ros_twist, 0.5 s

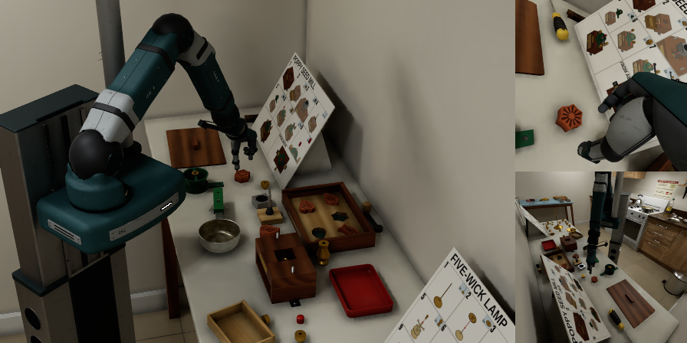R -39 599 86, -4 -1 -100, -9 100 0, 34, tips 15 13 124, 15 80 125, 6 44 74. Base. Camera 1286 -911 1245, -55 66 -51, 77 64 -1

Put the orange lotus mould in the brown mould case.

twist: {linear: {x: -0.037, y: 0.040, z: -0.078}, angular: {x: 0.01, y: 0.02, z: 0.02}}
gripper: {position: 0.034}
thumb: {thumb_x: 0.000, thumb_y: 0.000, thumb_z: 0.000}
index: {index_x: 0.000, index_y: 0.000, index_z: 0.000}
middle: {middle_x: 0.000, middle_y: 0.000, middle_z: 0.000}
cmd_vel: {linear: {x: 0.000, y: 0.000}, angular: {z: 0.000}}
